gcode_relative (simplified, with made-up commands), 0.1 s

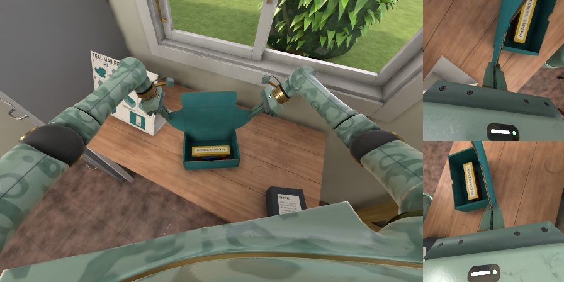R 532 -255 178, 9 64 -76, 99 -16 -1, 2. L 577 85 181, -5 -30 -95, -99 15 1, 2. Base. Head -10 56. Camera 106 -13 673, 55 -10 -83, -17 -98 0

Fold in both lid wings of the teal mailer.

T1 G91 G1 X-3.1 Y0.0 Z-1.1 A0.0 B-0.2 C-3.0 S0.5
T2 G91 G1 X-2.5 Y0.7 Z-0.2 A0.0 B-0.4 C3.6 S0.0
